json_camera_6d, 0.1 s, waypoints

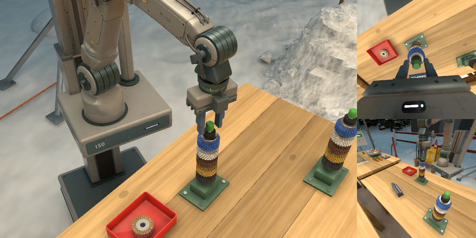R 77 16 906, 0 74 67, 88 -32 36, 41. Camera 869, 0 -75 -67
{"arm": {"position": [0.077, 0.016, 0.906], "rotation": [-0.482, -0.587, 0.650, 0.876, -0.324, 0.357], "gripper": 0.041}}

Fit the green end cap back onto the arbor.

{"arm": {"position": [0.077, 0.005, 0.896], "rotation": [-0.481, -0.590, 0.649, 0.877, -0.322, 0.358], "gripper": 0.041}}
